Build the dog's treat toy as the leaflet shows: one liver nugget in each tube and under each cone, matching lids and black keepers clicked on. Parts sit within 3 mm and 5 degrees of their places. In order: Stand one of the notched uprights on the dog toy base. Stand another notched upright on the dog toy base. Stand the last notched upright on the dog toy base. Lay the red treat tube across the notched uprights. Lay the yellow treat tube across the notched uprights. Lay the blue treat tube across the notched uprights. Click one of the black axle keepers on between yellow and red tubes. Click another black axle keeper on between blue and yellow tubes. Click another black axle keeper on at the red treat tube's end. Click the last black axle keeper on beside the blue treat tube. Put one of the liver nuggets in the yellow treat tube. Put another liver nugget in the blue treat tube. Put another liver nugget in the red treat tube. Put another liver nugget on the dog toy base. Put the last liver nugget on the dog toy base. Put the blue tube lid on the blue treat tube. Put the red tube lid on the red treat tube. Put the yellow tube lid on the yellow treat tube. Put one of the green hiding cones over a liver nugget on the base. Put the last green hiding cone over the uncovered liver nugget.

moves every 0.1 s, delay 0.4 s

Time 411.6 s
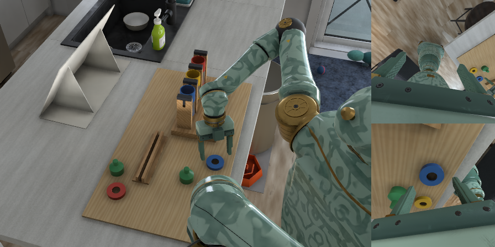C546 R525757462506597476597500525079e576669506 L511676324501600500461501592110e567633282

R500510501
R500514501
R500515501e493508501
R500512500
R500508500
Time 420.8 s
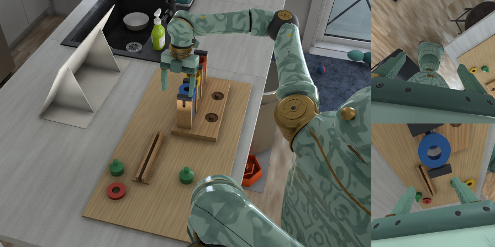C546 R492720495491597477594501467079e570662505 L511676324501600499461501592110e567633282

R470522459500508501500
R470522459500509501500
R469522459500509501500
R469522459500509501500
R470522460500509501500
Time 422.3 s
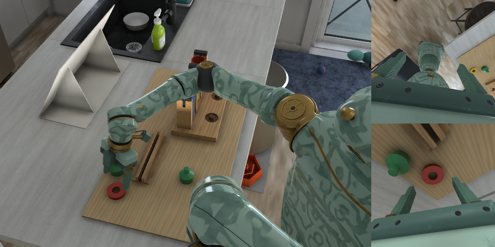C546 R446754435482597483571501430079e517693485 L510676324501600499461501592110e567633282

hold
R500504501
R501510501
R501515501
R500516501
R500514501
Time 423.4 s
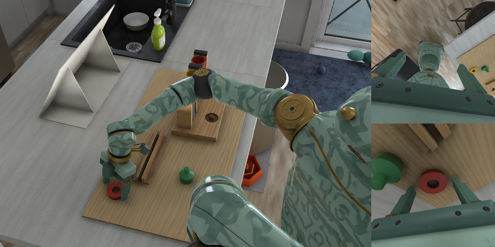C546 R445764434481597484570502429079e515697481 L511676324501600500461501592110e567633281

hold
hold
hold
hold
hold
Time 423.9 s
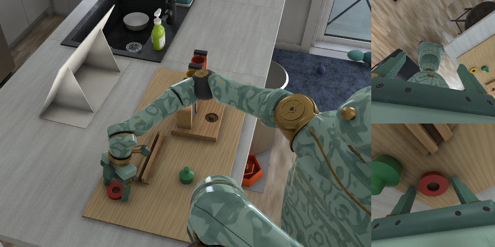C546 R445766434481597484570502429064e515698481 L511676324501600500461501592110e567633281

R501489500
R501478501
R503468504
R506464509500499500500
R512467519500498500500
R518472529501497500500
R522475537501496500500
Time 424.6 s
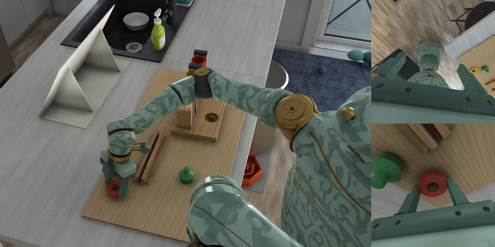C546 R445762434481597484570502429057e515696482 L510676324501600500461501592110e567633282

R524475541502496501500
R526476543502496501500
R526476543502496500500
R526475543501496500500
R526475543501496500500
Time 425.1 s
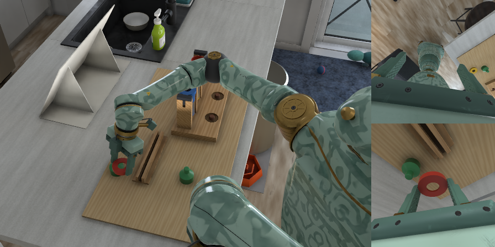C546 R452746446481597484573503431057e524687491 L510676324501600500461501592110e567633282

R526475543502496500500
R526475543502495500500
R525475543502495501500e534485507
R525476543501496501500e533487505
R525478542501496501500e531488503
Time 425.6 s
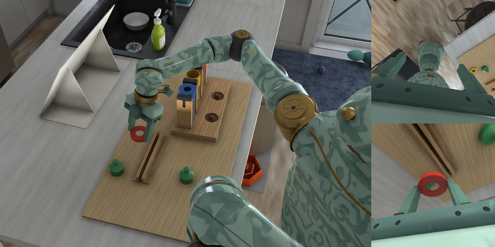C546 R465733468480597486577507437057e543676502 L510676324501600500461501592110e567633281

R525482542502496500500e528487501
R525488544502496501500e527489500
R526493546502496501500e525493500
R527495548502496501500
R528497548502496501500
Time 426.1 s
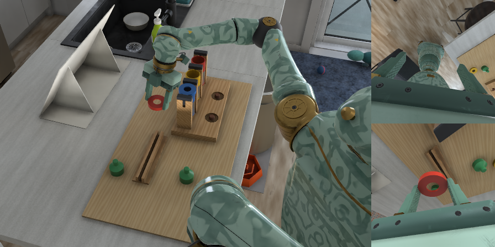C546 R478721490479597487582510443057e561668505 L511676324501600500461501592110e567633281

R528497548502496501500
R527496548502496501500
R527496548502496501500
R527497547503495501500e506501500
R527496547503495501500
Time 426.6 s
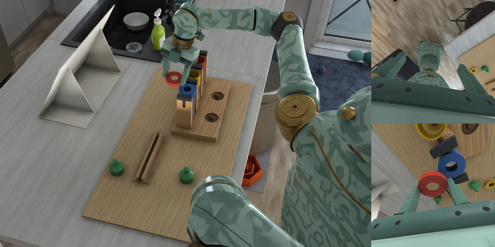C546 R492717514479597489586513450057e575664505 L511676324501600500461501592110e567633281

R525497543502496500500
R519501533502497500500
R512507522
R506511512501499500500
R503512507
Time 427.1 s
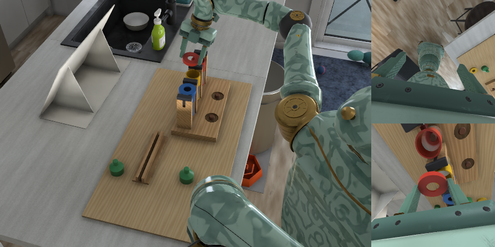C546 R507715538478597490589516458057e579662504 L511676324501600500461501592110e567633281

R501508503
hold
hold
hold
R501507499501500501500
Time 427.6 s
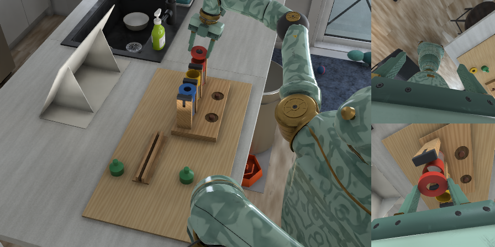C546 R513719549478597491591517461057e578664505 L511676324501600500461501592110e567633281

R501514498
R501513499
R500507500
R498502501
R497500501
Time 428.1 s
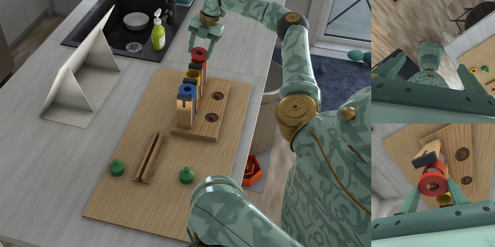C546 R513720549478597492590517461057e578665505 L511676324501600500461501592110e567633282

R498500502
R499500502500501499500
R500501502497501497500
R500502501494500495500
R499504501491500492500
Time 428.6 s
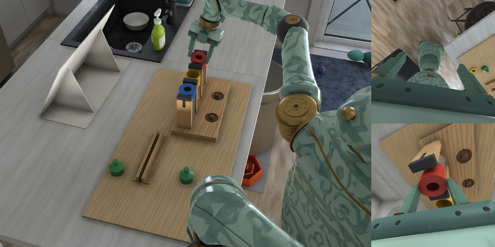C546 R513724550477597492590518461057e578667505 L511676324501600500461501592110e567633282

R500505500490500490500
R500504499493500493500
R501503498
hold
R502500499
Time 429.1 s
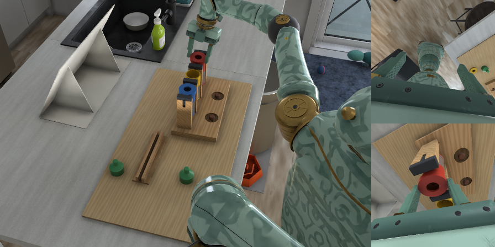C546 R512725550484597484591509459057e570667506 L511676324501600500461501592110e567633281

hold
hold
hold
hold
R500501500
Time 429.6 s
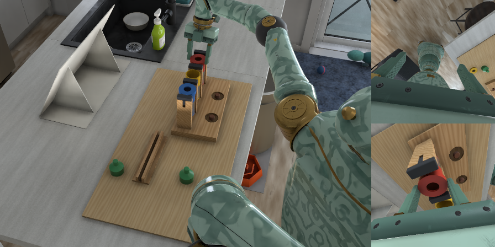C546 R513727550490597478591501459057e563668505 L511676324501600500461501592110e567633281

R500503500
R500506500
R500509500
R500510501
R500508501
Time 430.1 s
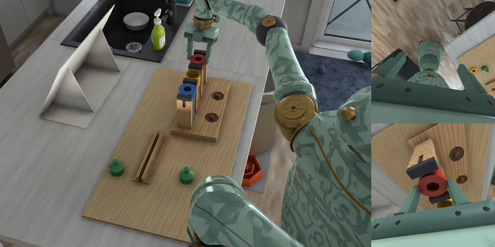C546 R513727550490597478591501459057e563668505 L511676324501600500461501592110e567633282

R500503501
R500498500
R500495500
R500492500
R501493500
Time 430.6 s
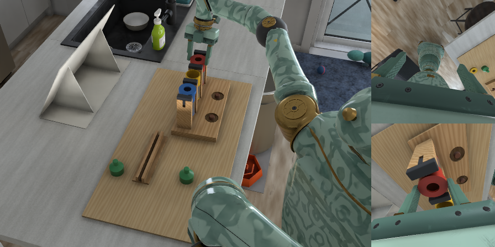C546 R513728550489597478591501459057e563668506 L511676324501600500461501592110e567633281

hold
hold
hold
R500502499
R500506499499500500513
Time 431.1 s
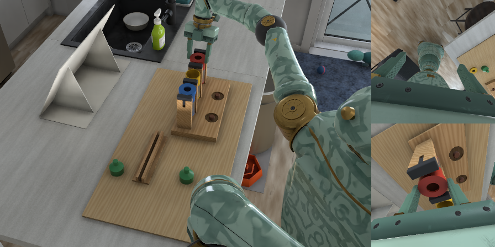C546 R513726550490597479591500459057e563667505 L511676324501600499461501592110e567633282

R500505500
R501502500
hold
hold
hold
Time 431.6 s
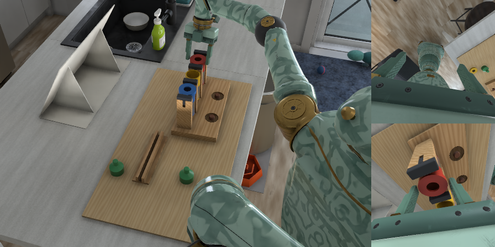C546 R513727550490597478591500459070e563668505 L511676324501600500461501592110e567633281

hold
R500489500
R500480498
R501476493501500500500e511489498
R502480486502501499500
R503487475503502498500
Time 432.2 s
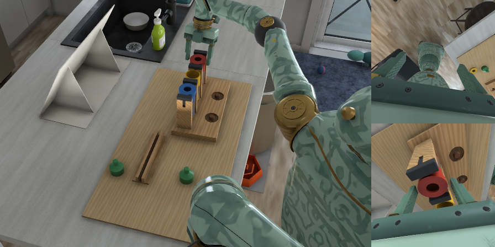C546 R513728550490597478591500459070e562668505 L511676324501600500461501592110e567633282

R503494464504504497509
R503499453505504497500
R504501446505505496500e534494495
R504502443505505496500e528496495
R504503444505505496500e520497496
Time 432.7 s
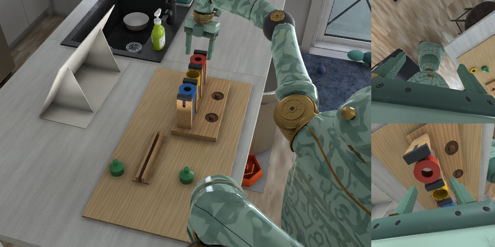C546 R513718544491598481591500458070e569662505 L511676324501600499461501592110e567633282

R504503443505505496500e512496496
R504503443505505496500e506495497
R504503443505505495500e499497499
R504503444506506495500e493499502
R504504446505505496500
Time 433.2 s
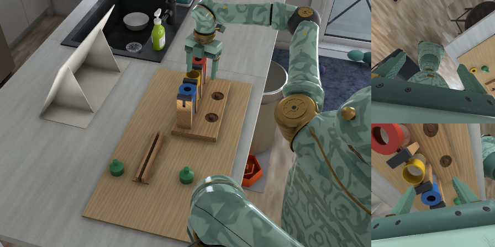C546 R514719518496600491587499450079e585658502 L511676324501600499461501592110e567633282

R503506448505505496500
R503515452504504496500
R503524454504504496500
R503530456504504497500e459517506
R503532455504504497500e452523505
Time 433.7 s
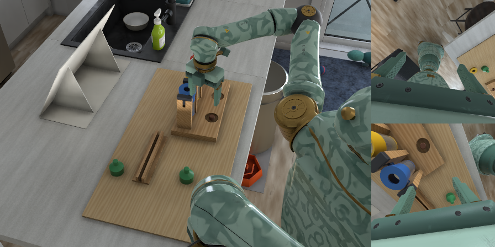C546 R515721489503600502581499442079e584657502 L511676324501600499461501592110e567633282

R503532454504504497500
R503532454505504497500
R503533454505504497500
R503533455505505497500
R503530458504504497500
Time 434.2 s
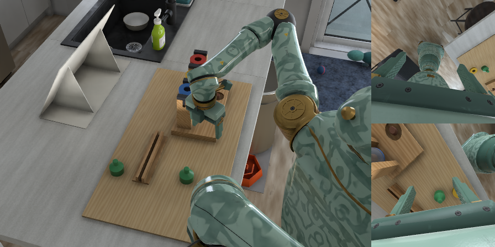C546 R516733465509599510577500436079e565663505 L511676324501600499461501592110e567633282

R503527464503503498500
R502523476502502499500
R501518488501501499500
R501509496
R501503499
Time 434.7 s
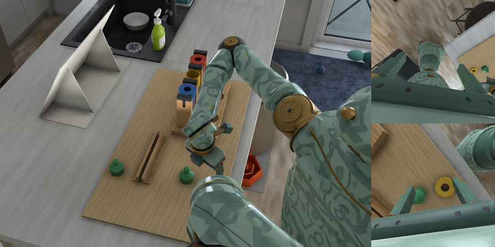C546 R518750441516597518572501430079e533683498 L510676324501600499461501592110e567633282

hold
hold
R500504500
R500509499499500501500
R500514499
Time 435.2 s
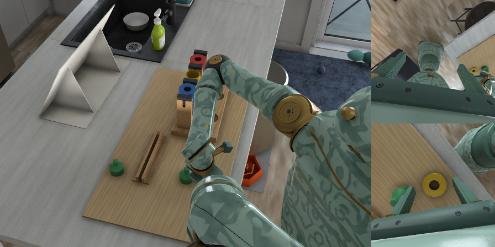C546 R518758434518596520570501429079e526692492 L511676324501600499461501592110e567633282

R500516500
R500514500
R500509500
hold
R501501500
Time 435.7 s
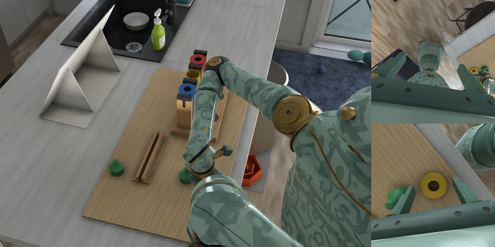C546 R518762434518597519570501429079e526693492 L511676324501600500461501592110e567633281

hold
R500500500500500500466
hold
hold
hold
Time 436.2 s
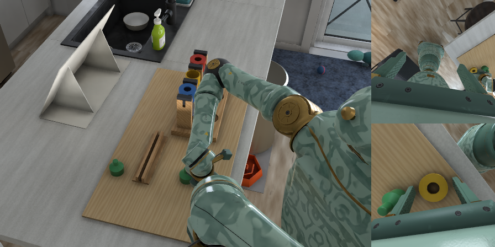C546 R518766434518597519570501429079e526695491 L511676324501600500461501592110e567633281

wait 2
R501489501
R500479505500499500500
R499472516501497500500
R498469528502496500500
R497466537502494501500
